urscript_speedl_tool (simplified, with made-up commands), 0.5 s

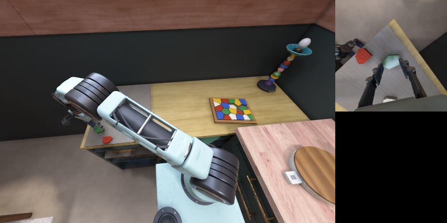R -447 660 358, 0 100 0, -95 0 32, 55. Base. Head -6 54. Camera 1540, 0 81 58, 100 0 0

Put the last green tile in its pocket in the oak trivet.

speedl(in_tool([0.000, 0.000, 0.013, 0.00, 0.00, 0.00]), a=5)
rq_move(103)
set_base([0.000, 0.000, 0.000])
set_head([0.00, 0.00])
